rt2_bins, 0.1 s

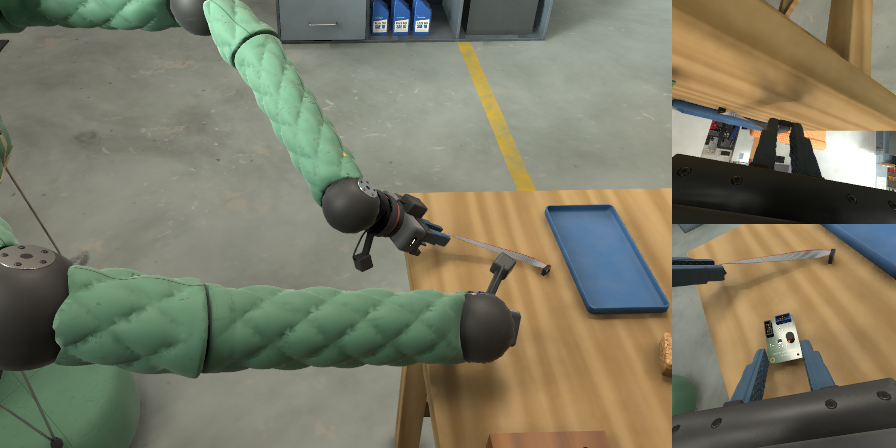R 997 -467 26, 30 66 -69, 91 -42 0, 39. L 980 -292 40, 78 22 -58, -27 96 0, 16. Camera 700 -1074 762, 10 75 -65, 99 -13 0

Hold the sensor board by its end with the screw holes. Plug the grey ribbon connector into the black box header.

0 128 128 128 128 128 128 175 128 128 128 128 128 128 240
